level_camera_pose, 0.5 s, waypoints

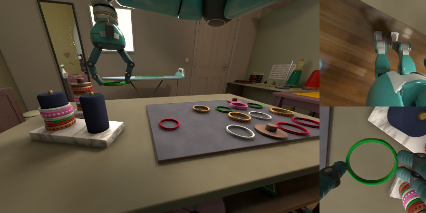R -147 36 350, -1 100 -2, -88 -2 -48, 63, tips 0 -42 146, 12 38 147, -12 38 147. L -274 -113 -8, 0 100 0, 83 0 56, 126, tips 0 75 145, 12 -74 147, -12 -74 147. Base. Head -34 20. Camera 191, 0 34 94, 100 0 0
R463509338499600498412498452063t500500500i500500500m500500500 L431472248500600500583500556126t500500500i500500500m500500500 B500500500 E500500

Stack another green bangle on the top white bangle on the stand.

R425508322498600499412498452059t500501500i500499500m500499500 E501500
